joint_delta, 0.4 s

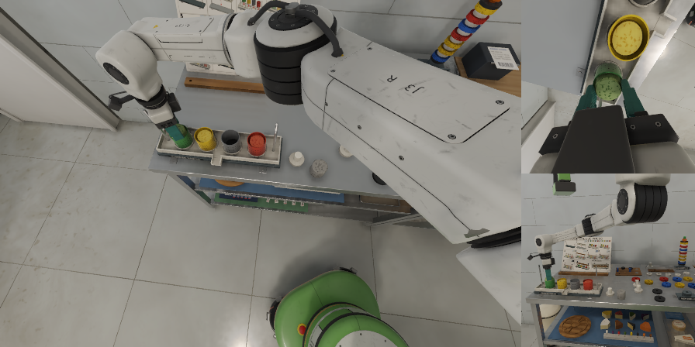R joints 1 77 -97 42 -94 76 -47, 905 270 93, 0 0 -100, -100 0 0, 48. Torso joints 489. Base. Head -24 69. Camera 493 172 583, 33 -15 -93, -41 -91 0

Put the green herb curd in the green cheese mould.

R498494499494499495496515 B500500500
